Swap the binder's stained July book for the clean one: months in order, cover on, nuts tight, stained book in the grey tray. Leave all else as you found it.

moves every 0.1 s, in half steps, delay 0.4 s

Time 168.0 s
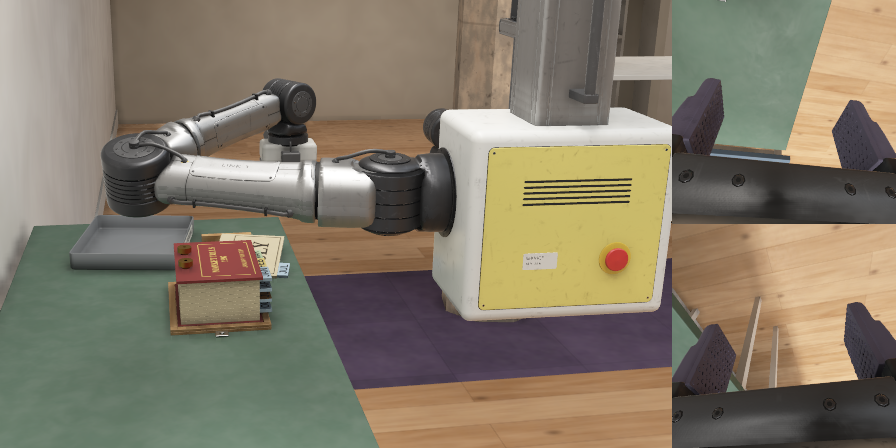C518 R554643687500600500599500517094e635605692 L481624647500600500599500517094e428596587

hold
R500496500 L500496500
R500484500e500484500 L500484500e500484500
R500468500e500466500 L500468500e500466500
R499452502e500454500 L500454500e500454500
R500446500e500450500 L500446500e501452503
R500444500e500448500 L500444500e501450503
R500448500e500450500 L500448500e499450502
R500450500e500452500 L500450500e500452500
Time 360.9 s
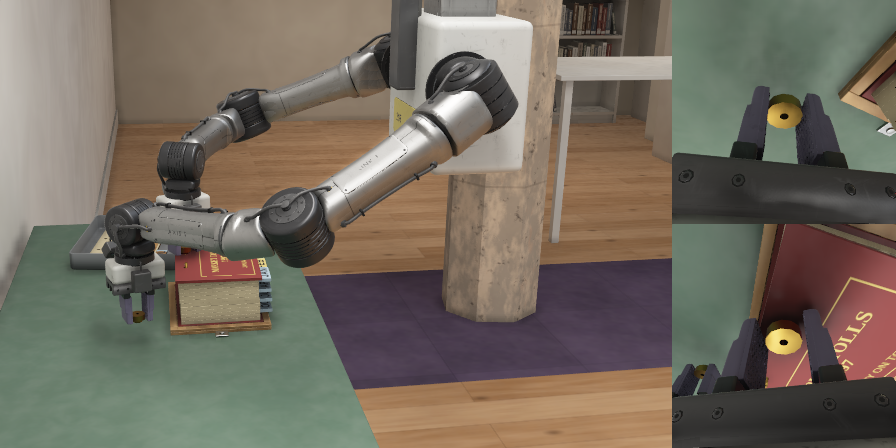C518 R427661687500600500573500568033e450607766 L413675640500600500588500547026e487621605

R502500501500386500500 L539472460501464498500
R500498500500386500500 L536480460501464498500
R500500500500386500500 L536482460500464500500
R500500500500386500500 L537480459500464500500
R500500500500386500500e494478499 L537480459500464500500
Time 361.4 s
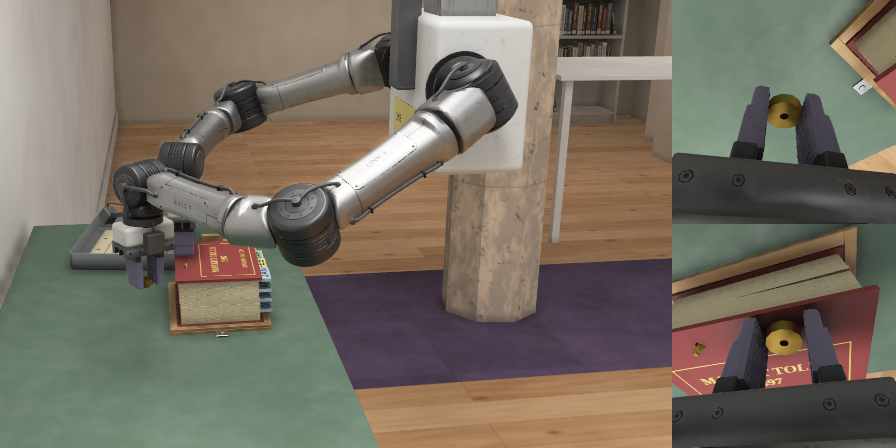C518 R427661687500600499480501598033e448602766 L420657632500600500575500566026e490616593

R500500500500384500500 L532482463501466498500
R500500500499384502500 L527484467500470500500
R500500500500386500500 L522490478500480500500
R500498500500386500500e495480497 L515494485500488500500
R500500500500386500500
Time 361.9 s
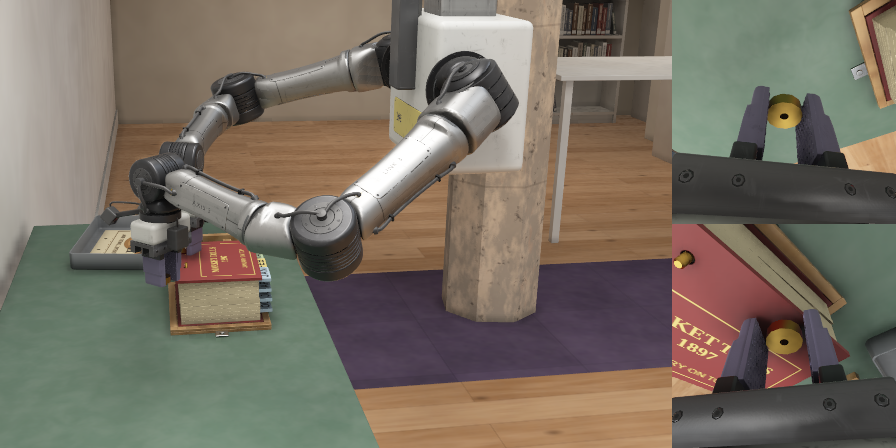C518 R427661687500600500406500534033e446597765 L429652621500600500550500587026e499618582

R500500500499384502500
R500500500500386500500
R500500500500386500500e496484495
R498500499500386500500
R498500499499384502500 L500498500
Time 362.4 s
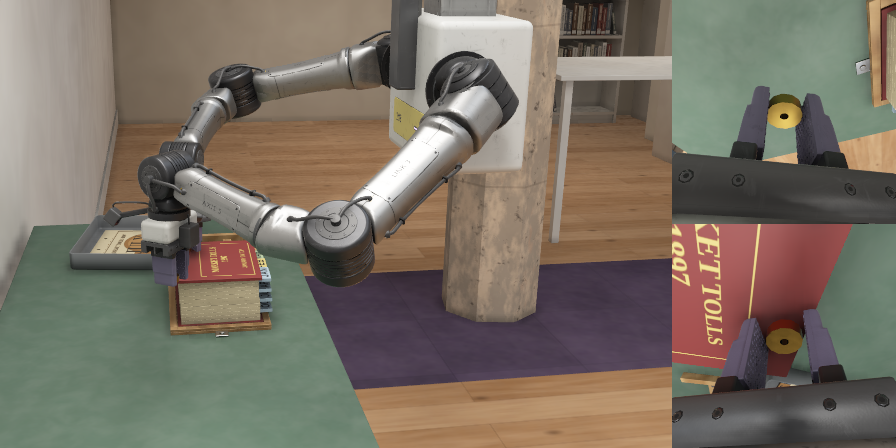C518 R427661687500600500423500437033e445593764 L433649617500600500538500593026e503618577

R500500500499384502500
R502500501500386500500e497486496
R500500500500388500500
R498498499500396500467
R500500500500432500500
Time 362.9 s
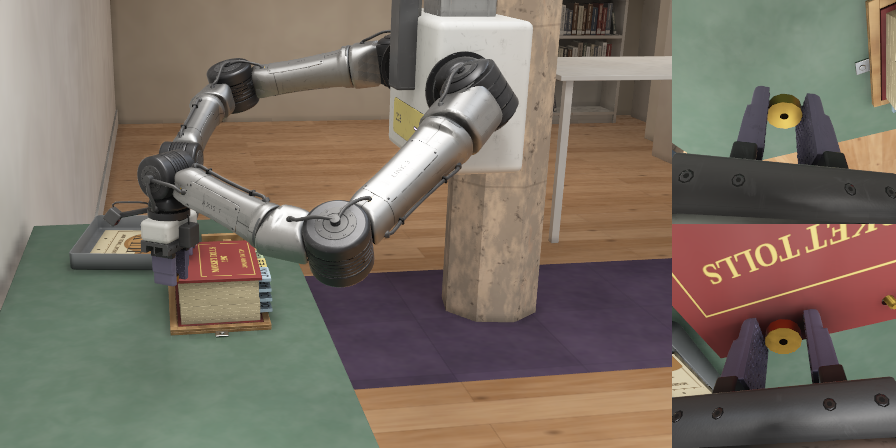C518 R427661687500600499515499401033e444590764 L433649617500600500538500592026e503618577

R502500501500470500500
hold
hold
hold
hold
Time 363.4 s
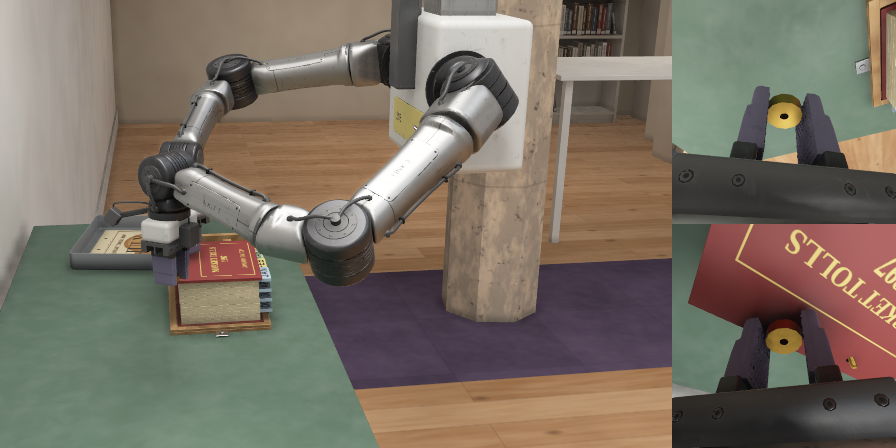C518 R427661687500600500582500442028e444588763 L433649617500600500538500592026e503618577

hold
R500500500500546500500e500500500 L500500500500458500500e497492496
R500500500500592500500 L500500500500416500500
R500500500500612500500 L500500500501396498500e499504502
R502500501500614500500e503510504 L501500503501396498500e498498499
R500500500500616500500 L500500500498396499500
R500500500500616500500 L500498500498398499500e499496497
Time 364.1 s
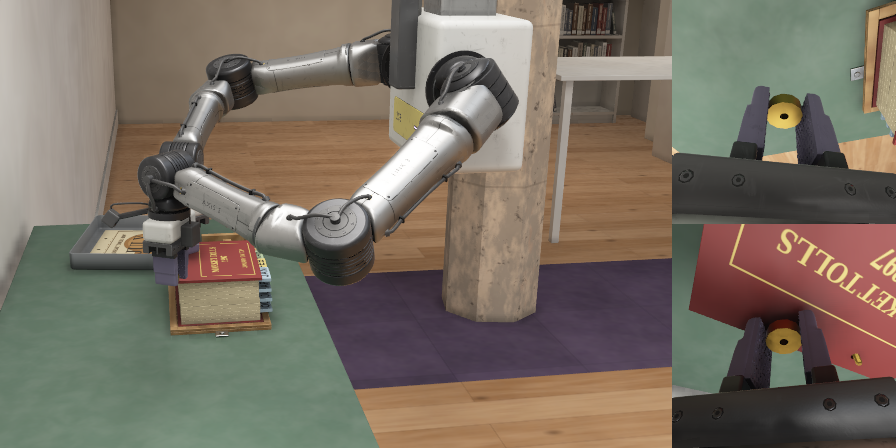C518 R427661687500600500569500427027e444588763 L433649617500600500520500598026e503618577

R500500500500614500500e503510504 L502502501500398500500
R500502500501614498500 L499498497500396500500e500496496
R500502500498614499500 L500500500500396500500e501498498
R500502500500616500500 L498500499500396500500e500500500
R500502500501616498500 L500500500500396500500e501498498
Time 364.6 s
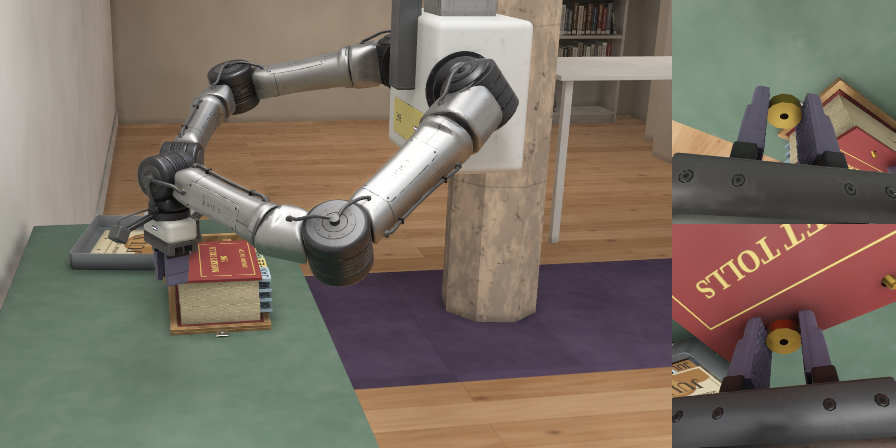C518 R427661687500600500474500404027e445591764 L433650617501600500433500575026e503618578

R500502500500614500500 L502500501500402500500
R500502500500614500500 L501498498500438500500
R500502500498616499500e503514502 L500500500500476500500
R500502500498616499500
R500502500499616497500
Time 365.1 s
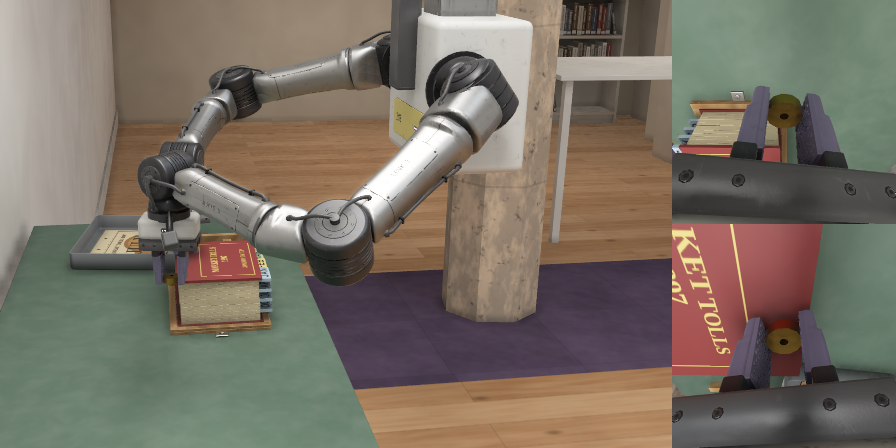C518 R427661687500600500404500473027e445594764 L433650617500600500400500491026e503618577

R500502500499614497500 L500500500500500500500
R500502500500614500500e504514500
R500502500500614500500
R500502500498616499500
R500502500498616499500
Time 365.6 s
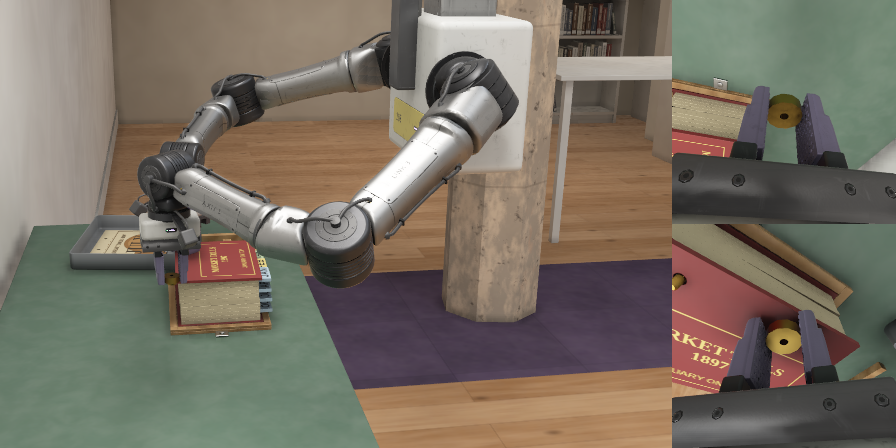C518 R427661687500600500427500568027e447598765 L433649617500600500404500473026e503619578

R500502500498614499500e506518501
R500502500500614500500
R500502500500616500500
R500502500500616500500
R500502500500616500500e509522500
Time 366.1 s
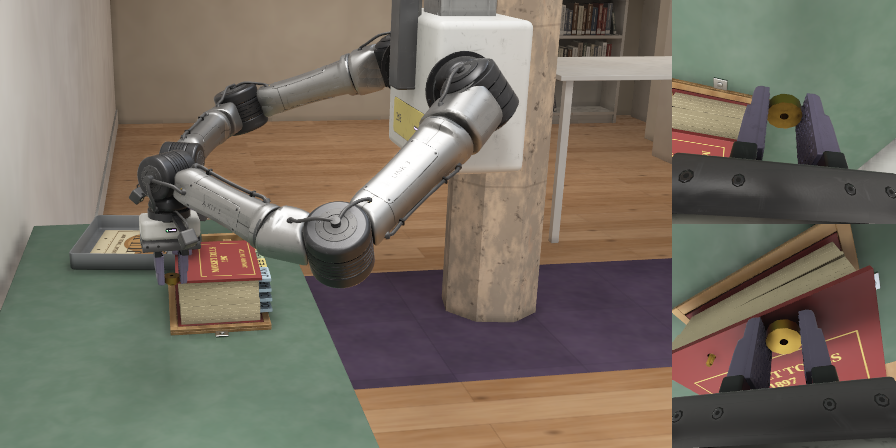C518 R427661687500600500521500598027e448603766 L433650617500600500404500473026e503619578

R500502500498614499500
R500502500498606499510
R500502500500570500506
hold
R500500500
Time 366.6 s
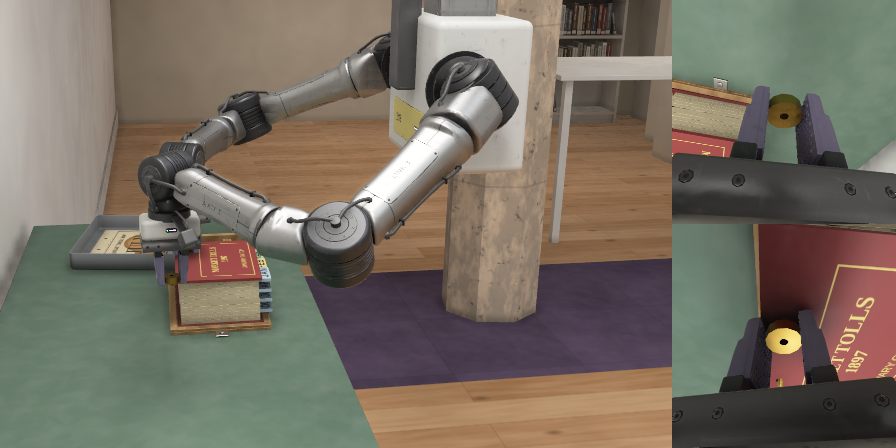C518 R427661687500600500595500533027e450608766 L433650617500600500404500473026e503619578

R500498500498492499500
R500500500498454499500e494484503
R500500500500412500500
R497498501502390501500
R500500500500386500500
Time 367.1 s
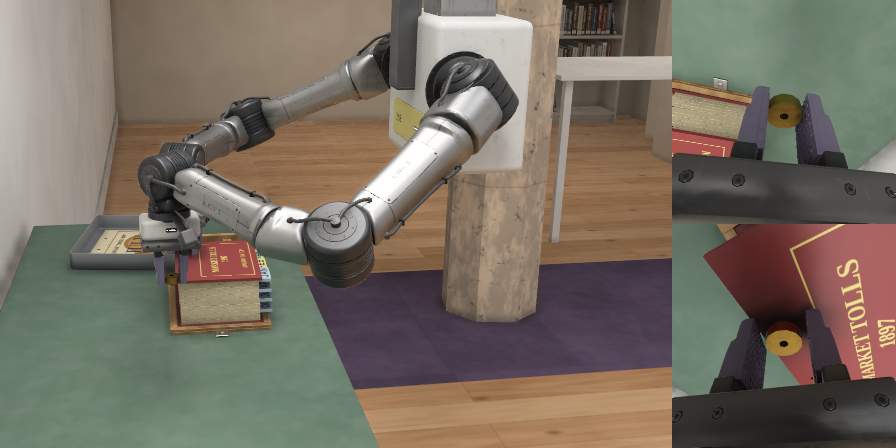C518 R427661687500600500600500493033e452612765 L433649617500600500404500473026e503619578

R500500500500386500500e490474501
R500500500500386500500
R498498499500384500500
R500500500500384500500
R502500501500386500500e493478501
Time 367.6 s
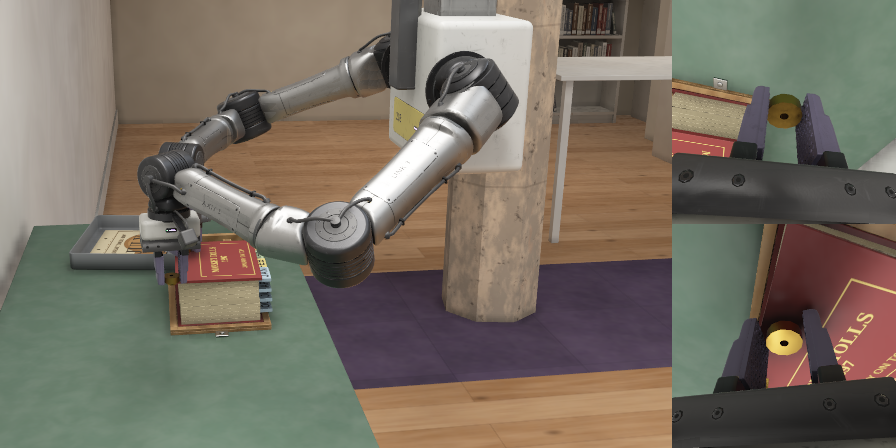C518 R427661687500600500580500560033e450608766 L433649617500600500404500473026e503619578

R500500500500386500500
R498500499500386500500
R500500500500386500500e494480499
R500498500498386499500
R500500500500386500500
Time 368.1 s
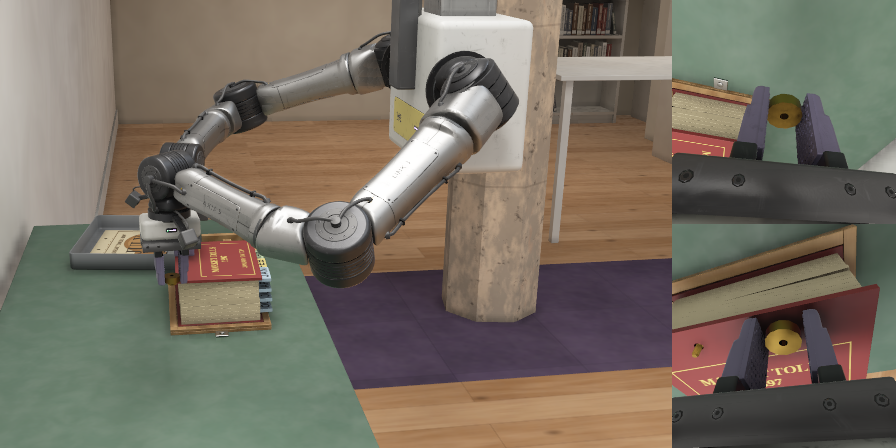C518 R428661687500600500480500598033e448602766 L433650617500600500404500473026e503619578

R500500500499384502500
R501500498499384502500e494478499
R500500500500386500500
R500500500500386500500
R500500500500386500500
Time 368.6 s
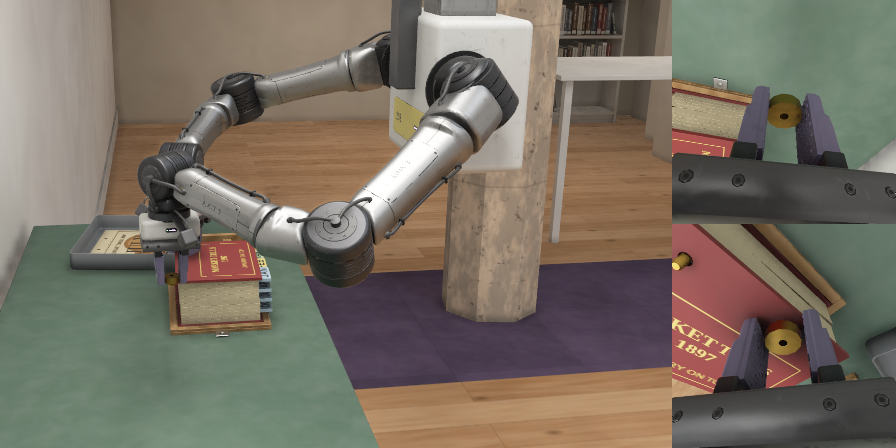C518 R427661687500600500406500534033e446597765 L433650617500600500404500473026e503619578

R500500500500386500500
R500500500500384500500e496482495
R500500500499384502500
R500498500499386502500
R500500500500386500500
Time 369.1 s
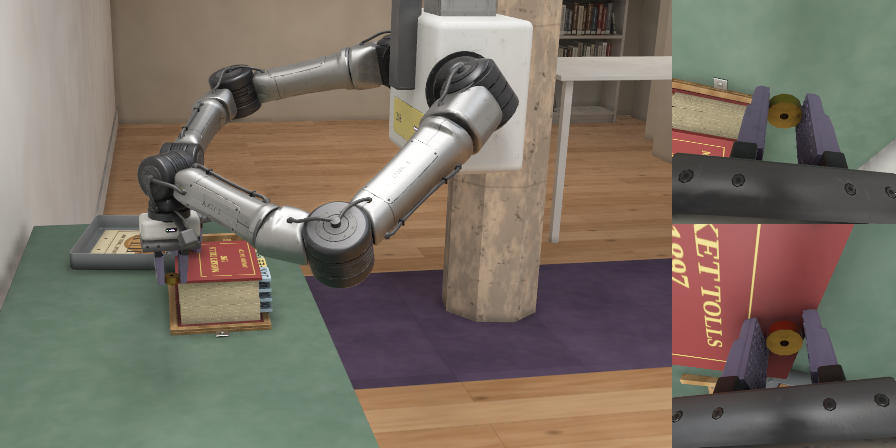C518 R427661687500600499423500437033e445593764 L433649617500600500404500473026e503619578

R500500500500386500500e496484495
R500500500500386500500
R500498500499388502500
R500500500500396500467
R500502500500432500500
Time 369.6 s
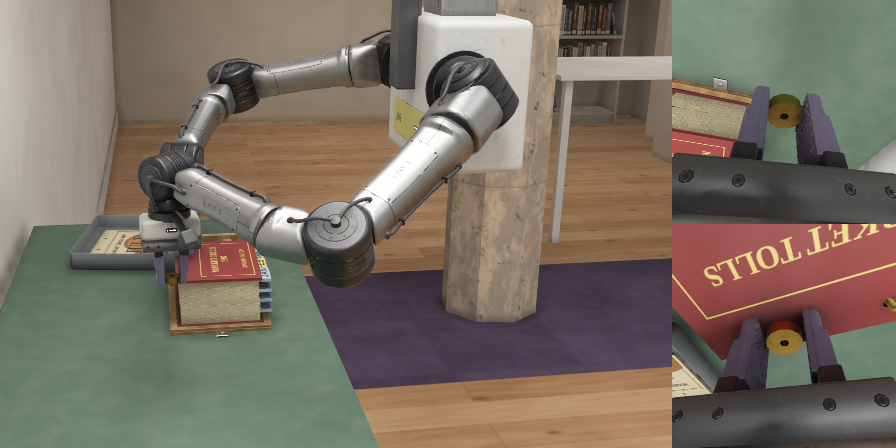C518 R427661687500600500515499401033e445590764 L433650617500600500404500473026e503619578

R500500500500470500500
hold
hold
hold
hold
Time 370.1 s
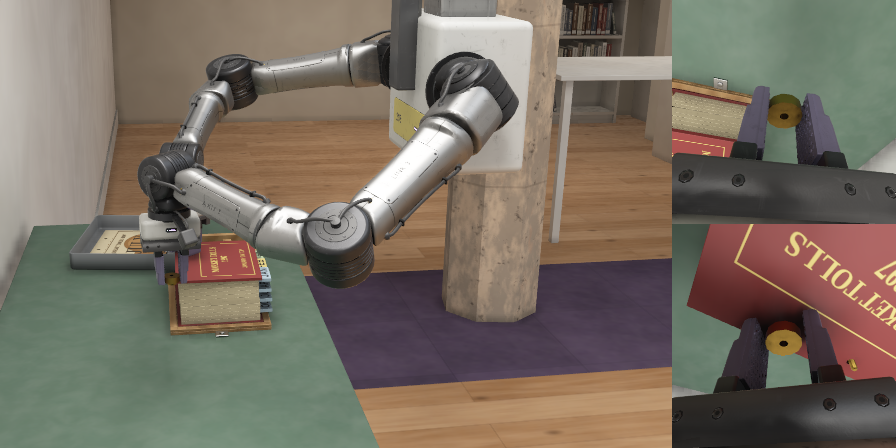C518 R428661687500600500582499442033e444588763 L433649617500600500404500473026e503619578

hold
R500500500500546500500e500498500
R500500500500592500500
R500500500500612500500
R500500500500614500500
R500500500500614500500e502508501
R500500500501616498500
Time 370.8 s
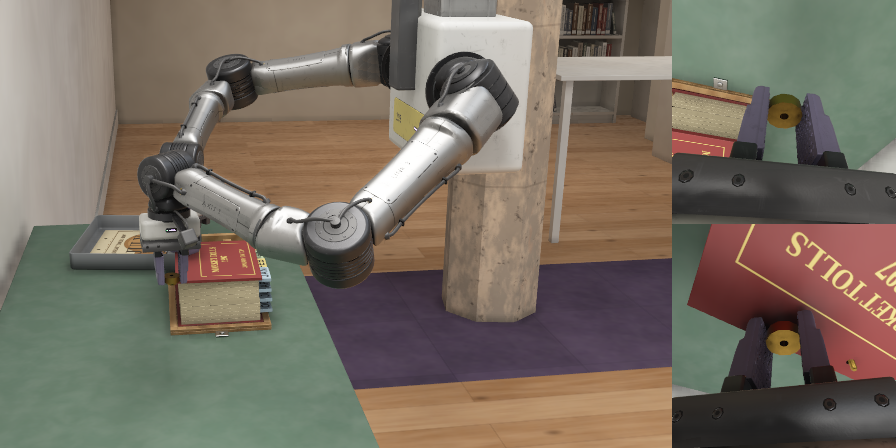C518 R427661687500600500576500435025e444588763 L433649617500600500404500473026e503619578

R500500500501616498500
R500500500500616500500
R500500500500614500500e503510504
R500500500500614500500
R500500500500614500500
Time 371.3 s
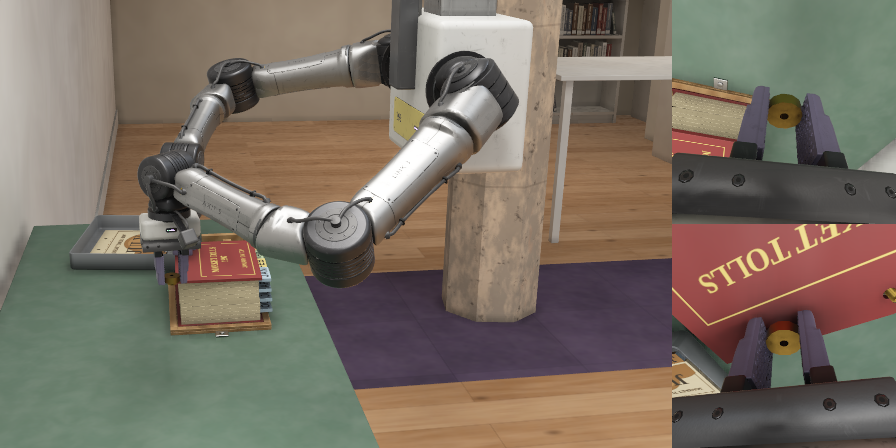C518 R427661687500600500484500401025e445590764 L433649617500600500404500473026e503619578

R500500500500614500500e503512502
R500500500500614500500
R500500500498616499500
R500500500498616499500e504516505
R500500500501616498500
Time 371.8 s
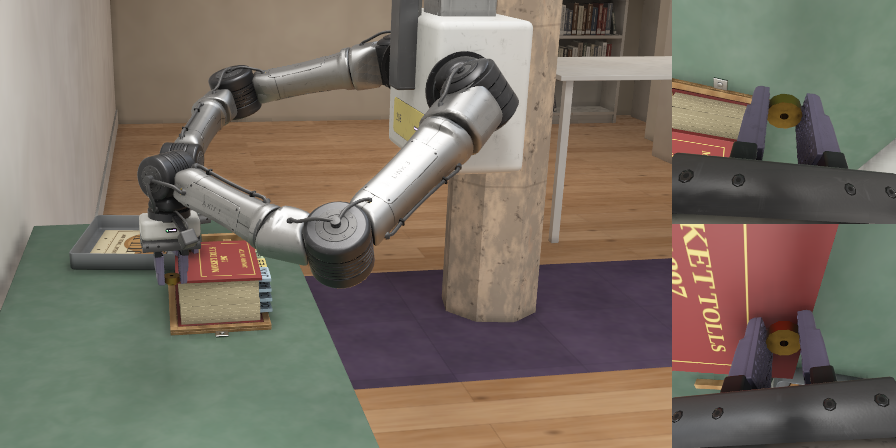C518 R427661687500600500407500463025e446594764 L433650617500600500404500473026e503619578

R500500500501614498500
R500500500498614499500
R500500500498614499500e505514503
R500500500498616499500
R500500500498616499500
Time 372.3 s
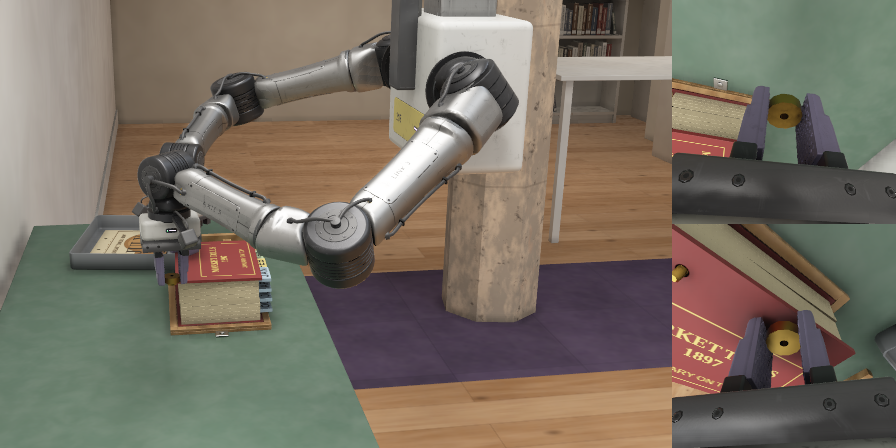C518 R427661687500600500420500561025e447598765 L433650617500600500404500473026e503619578

R500500500498614499500
R500500500498614499500e506518501
R500500500498616499500
R500500500498616499500
R500500500498614499500e509522500
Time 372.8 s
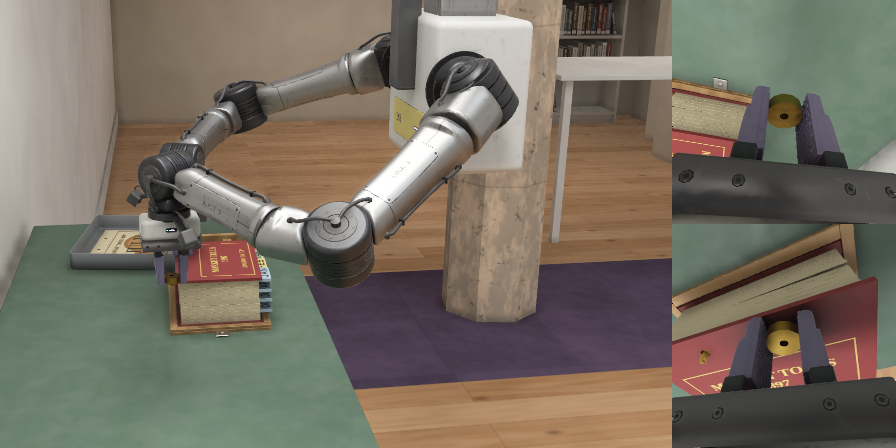C518 R427661687500600500511500599025e448603766 L433650617500600500404500473026e503619578

R500500500498614499500
R500500500500608500510
R500500500500570500508
R500500500500528500500
hold
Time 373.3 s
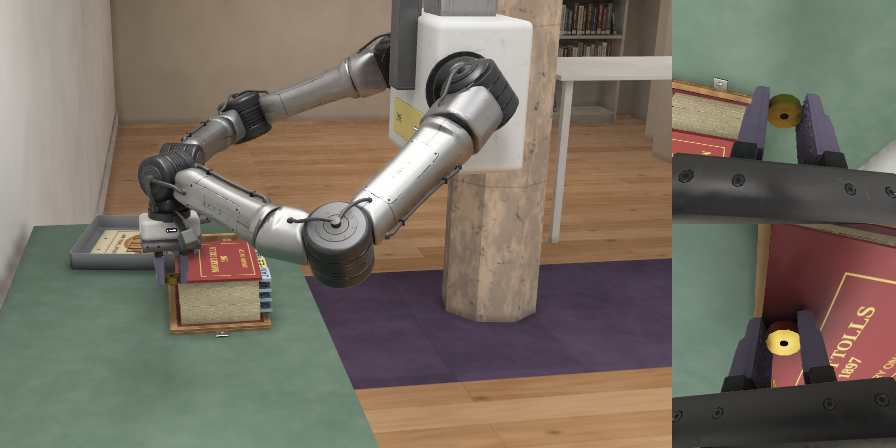C518 R427661687500600500591500542025e450608766 L433650617500600500404500473026e503619578

hold
hold
R500500500498492499500
R500500500500454500500e494484503
R500500500500412500500
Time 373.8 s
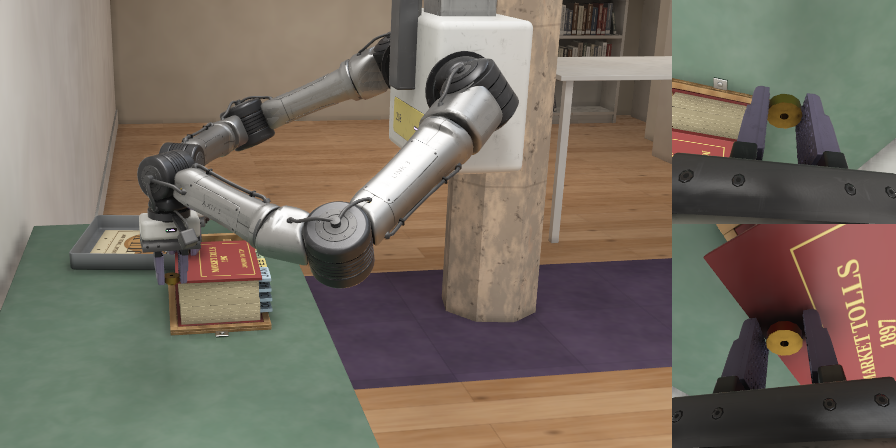C518 R427661687500600500600500492033e452612765 L433650617500600500404500473026e503619578

R500500500500390500500
R500500500500386500500e490476501
R500500500500384500500
R500500500500386500500
R500500500500386500500e493478501
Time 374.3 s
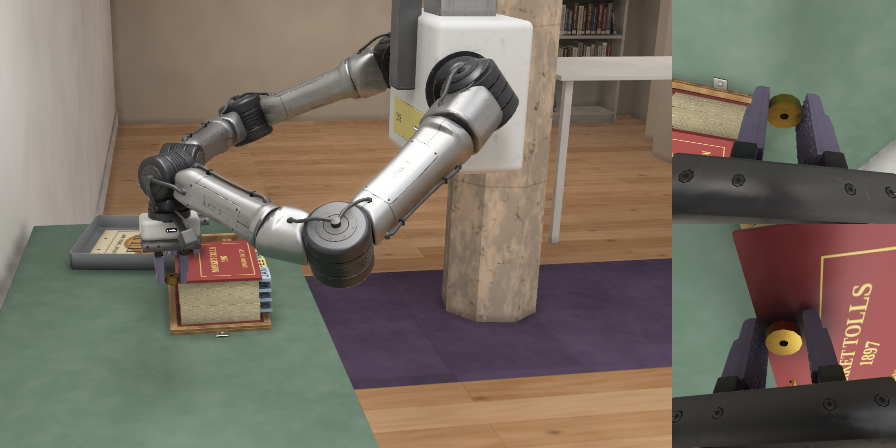C518 R427661687500600500594500533033e451609766 L433650617500600500404500473026e503619578

R500500500500386500500
R499500502500386500500
R500500500500386500500e493478501
R500498500500384500500
R498500499500384500500
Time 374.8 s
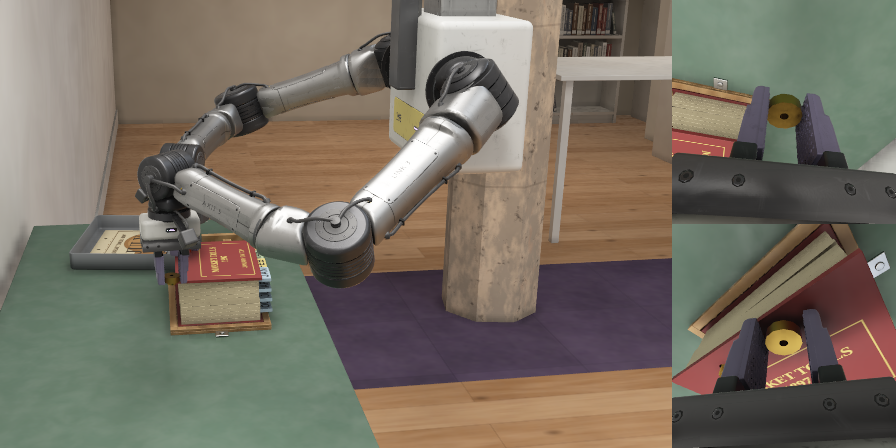C518 R428661687500600500521500598033e449604766 L433649617500600500404500473026e503619578

R500500500500386500500
R501500498500386500500e495482497
R500500500500386500500
R498500499500386500500
R500500500500386500500e495482497
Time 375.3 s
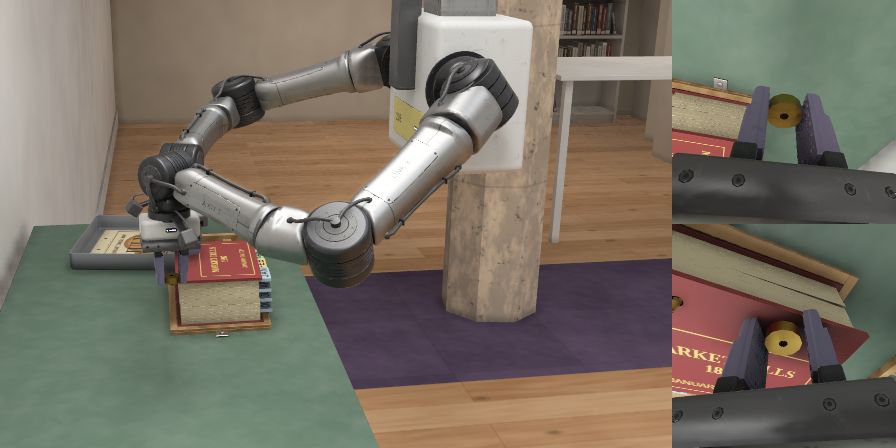C518 R427661687500600500427500568033e447599765 L433650617500600500404500473026e503619578

R500498500498384499500
R500500500500384500500
R500500500499386502500
R501500498499386502500e496484495
R500500500500384500500
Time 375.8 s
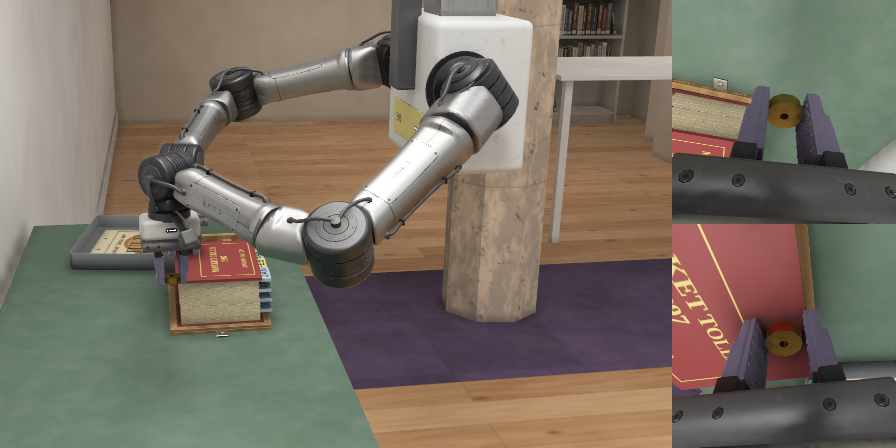C518 R427661687500600500404500473033e446595764 L433650617500600500404500473026e503619578

R500500500500384500500
R500500500500386500500
R502500501500386500500e497482498
R500500500500386500500
R498498499499388502500
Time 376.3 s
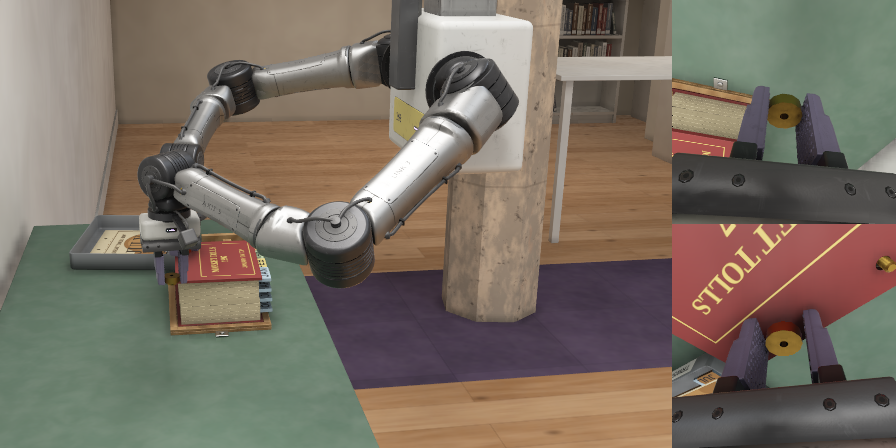C518 R427661687500600500474500403033e445591764 L433649617500600500404500473026e503619578

R500500500500396500467
R502500501500432500500
R500500500500470500500
hold
hold
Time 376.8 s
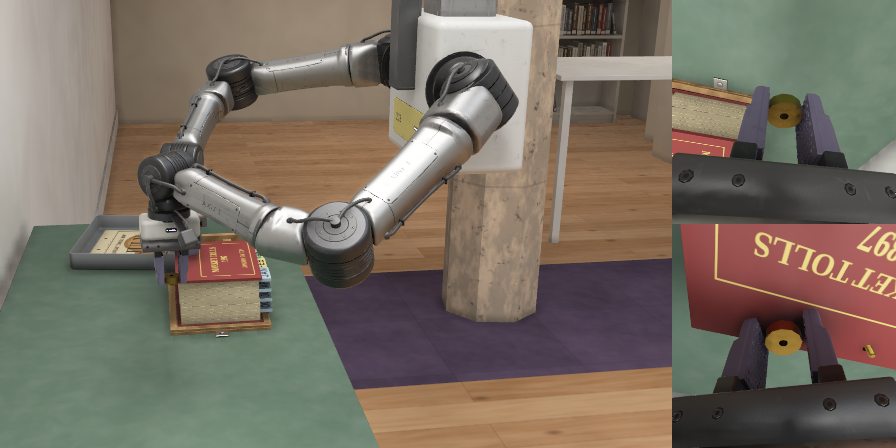C518 R427661687500600500568500427033e444588763 L433649617500600500404500473026e503619578

hold
hold
R500500500500544500500e500498500
R500500500500588500500
R500500500500610500500
R500500500500612500500
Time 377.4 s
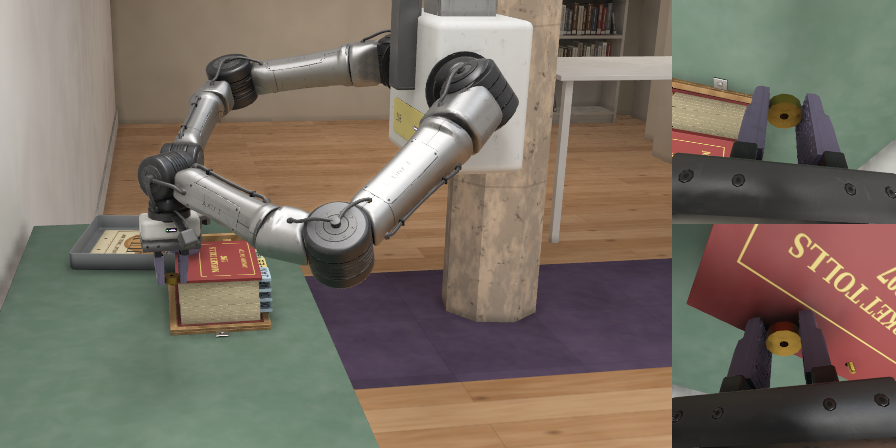C518 R427661687500600500582500443026e444588763 L433650617500600500404500473026e503619578

R500500500500612500500e502510501
R500500500500612500500
R500500500500612500500
R500500500500612500500e503510504
R500500500500612500500
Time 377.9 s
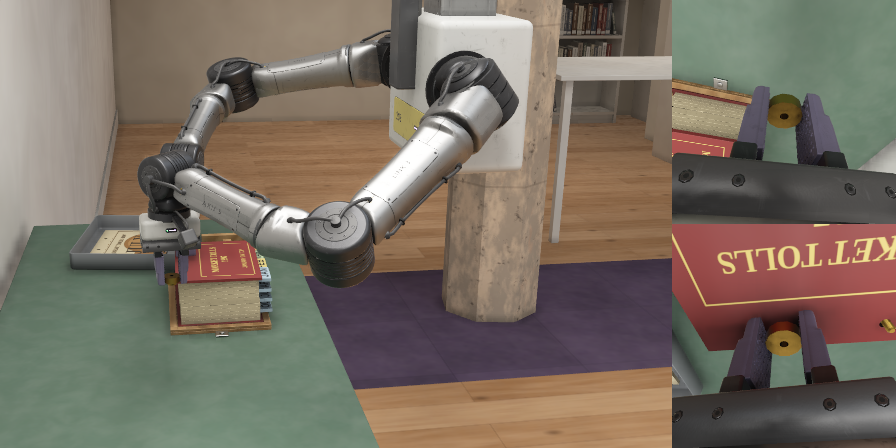C518 R428661687500600500517500401026e444590763 L433650617500600500404500473026e504619578

R500500500498612499500
R500500500498612499500e503510504
R500500500500612500500
R500500500501612498500
R500500500501612498500
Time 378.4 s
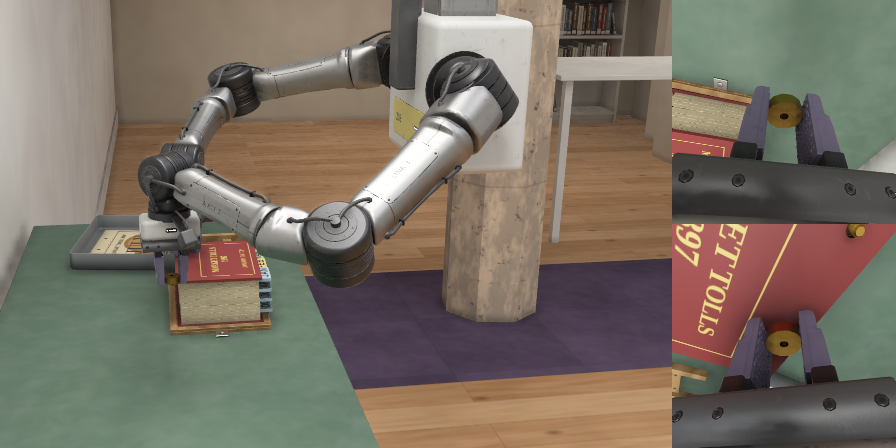C518 R427661687500600500426500432026e445592764 L433650617500600500404500473026e503619578

R500500500500614500500
R500500500500614500500e503510502
R500500500498612499500
R500500500498612499500
R500500500500612500500
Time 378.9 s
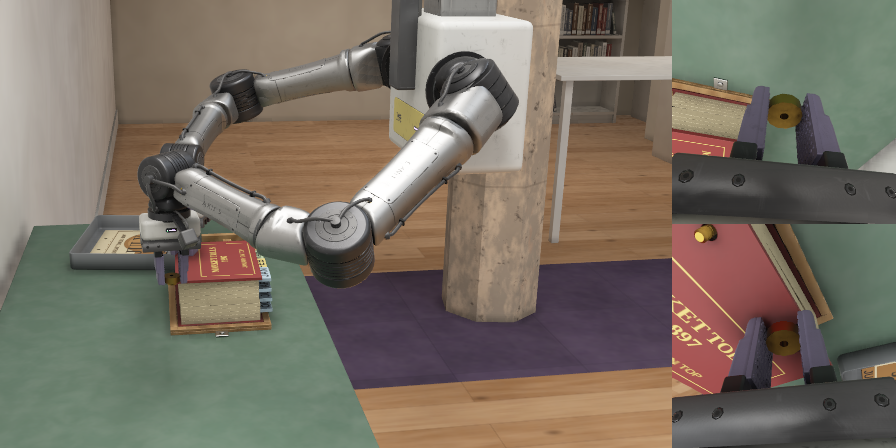C518 R427661687500600500403500525025e446596765 L433649617500600500404500473026e503619578

R500500500501612498500e505516503
R500500500498612499500
R500500500498614499500
R500500500500614500500e508518502
R500500500500614500500
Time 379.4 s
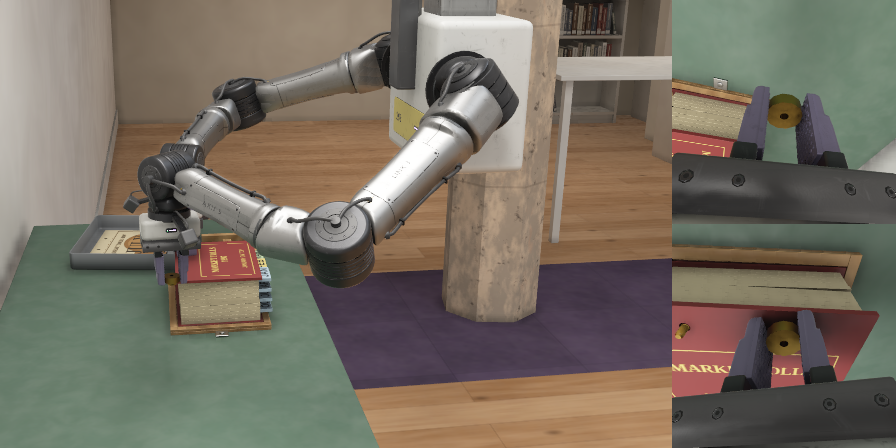C518 R427661687500600500469500595025e447600765 L433650617500600500404500473026e503619578

R500500500498614499500
R500500500498612499500e508520502
R500502500500612500500
R500502500500608500500
R500502500500572500500
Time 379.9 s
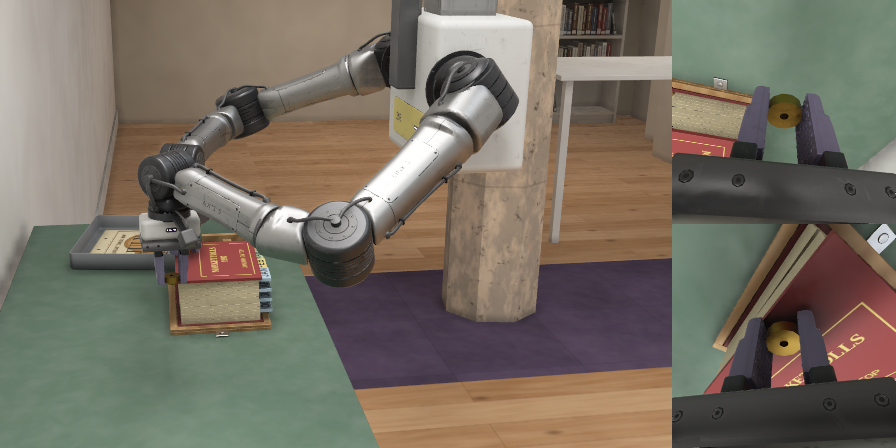C518 R427662687500600500563500577025e449605766 L433649617500600500404500473026e503619578

hold
R500500500500506500500
hold
R500500500500504500500
R500500500500516500500
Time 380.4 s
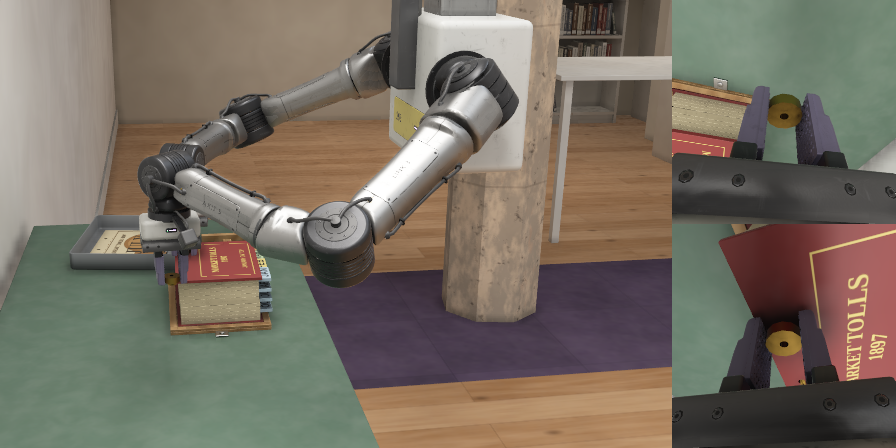C518 R427662687500600500599500511027e451610766 L433650617500600500404500473026e503619578

R501500498500528500500
R500500496500534500500e524552490
R501500498500534500500e551600478
R500500500500524500500e546584480
hold
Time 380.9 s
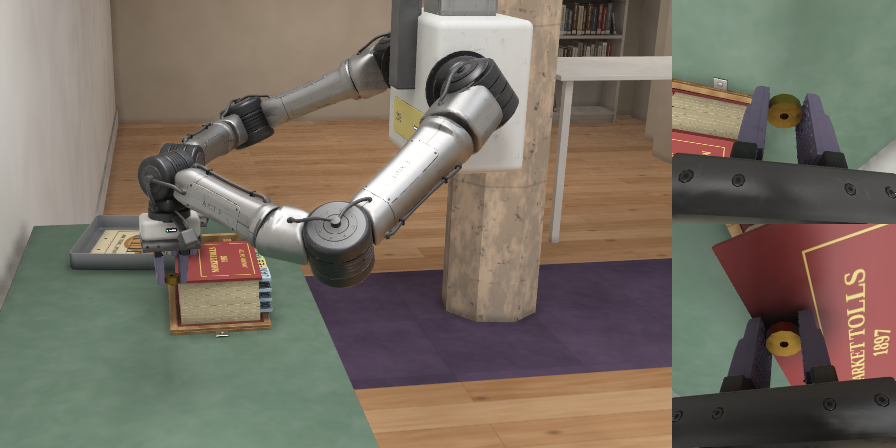C518 R427662687500600500600500501026e452611766 L433650617500600500404500473026e503619578

hold
R500502500
hold
hold
R500502500498504499517
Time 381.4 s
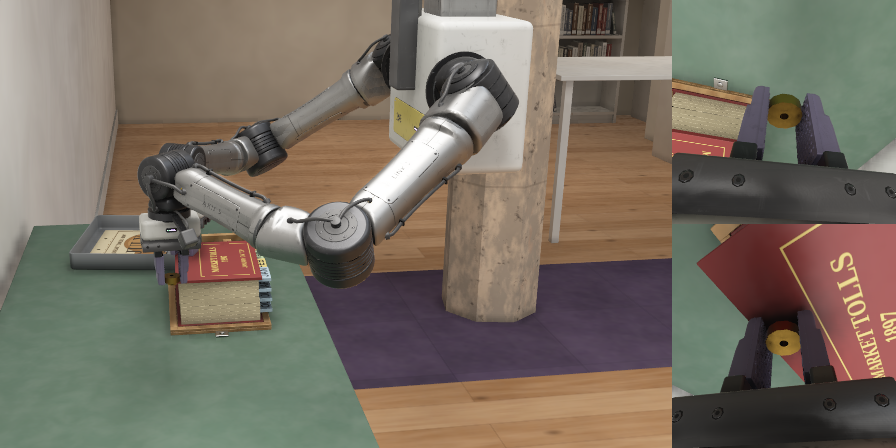C518 R427662687500600500599500483025e459625762 L433649617500600500404500473026e503619578

hold
hold
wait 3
R500492500
R500482500
R499464506500498500500 L501500507
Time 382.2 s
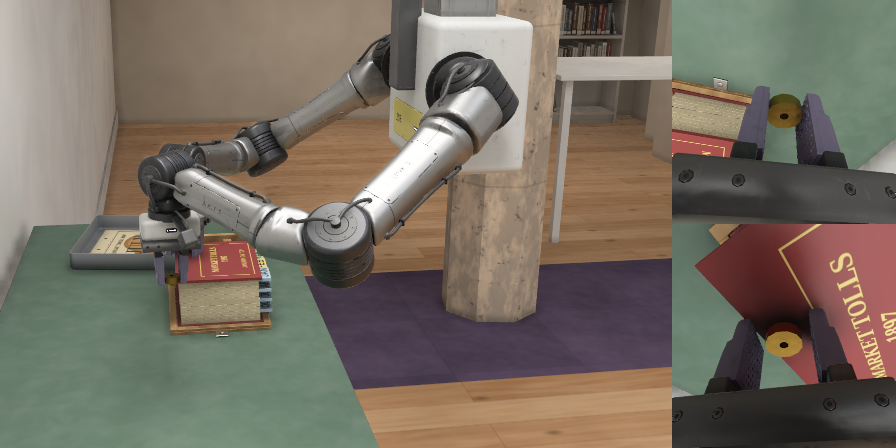C518 R427662687500600499598500482042e459625762 L433650617500600500404500473026e503619578

R498444520500494500500 L498500520
R498442545500488500500 L498502545
R496462578502478501500 L496504573e473506536
R496480601500470500500 L496504598e465508551
R497490608500468500500 L496504610e460512563
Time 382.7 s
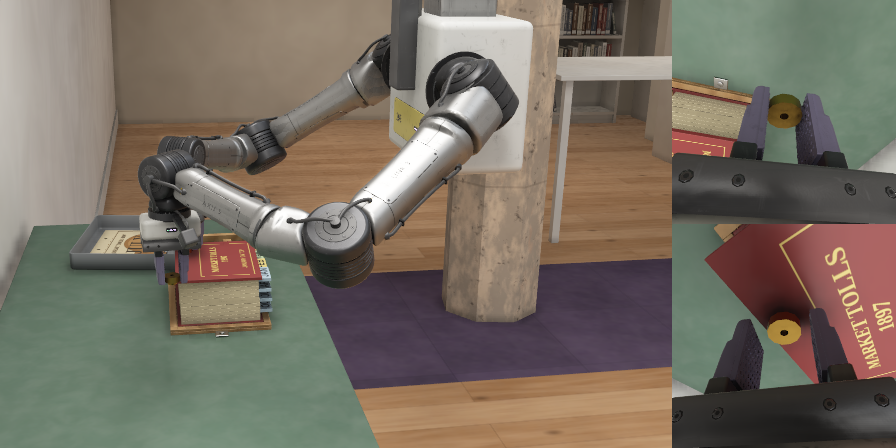C518 R428658688500600499598500482042e458624763 L433649617500600500404500473026e503619578

R497492608500468500500 L496504614e461514570
R496494605501468498500 L495506612e461512574
R496494601501470498500 L494504609e463508575
R497494592500472500500 L495504603e468506574
R498494574500478500500 L496502585e475504562
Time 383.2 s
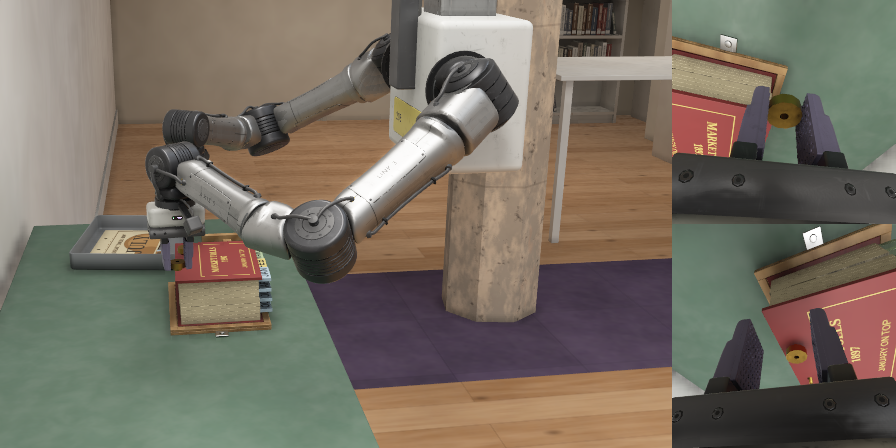C518 R427649710500600499600500505042e460618781 L432651640500600500404500473026e496621589

R498496549500486500500 L498504556
R500498525500492500500 L500502530
hold
hold
hold
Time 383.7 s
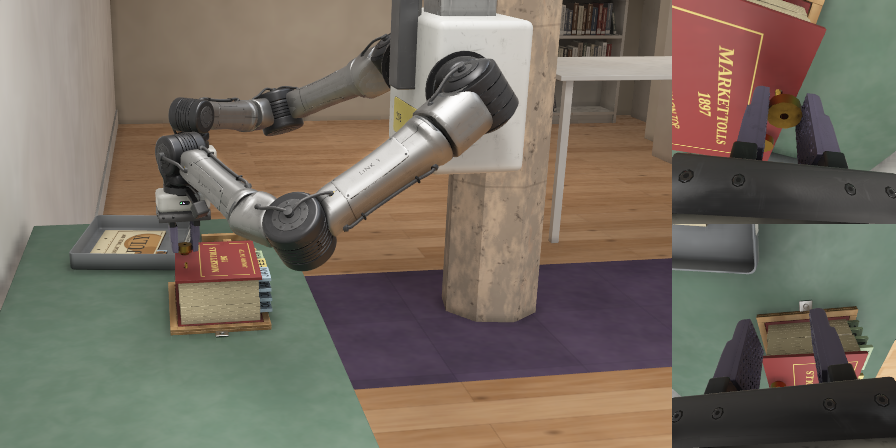C518 R426647733500600500596500528042e467611802 L431652665500600500404500473026e488623607

hold
L499508502
L499518502
L499526502
L499528502
L499526502
